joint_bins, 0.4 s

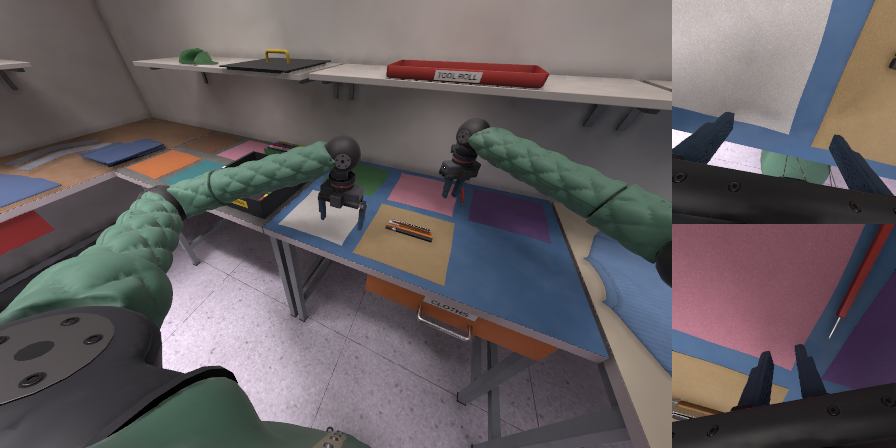R joints 82 24 -78 76 81 -96 19, 923 -59 822, -1 0 -100, 54 -84 0, 26. L joints 63 54 -59 126 82 -106 67, 620 234 831, 0 0 -100, 0 -100 0, 110. Torso joints 499. Base. Camera 140 37 1267, 69 31 -66, 41 -91 0

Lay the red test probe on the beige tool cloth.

129 121 132 98 124 128 155 60 128 128 128 128 128 128 128 255 128 128 128 128
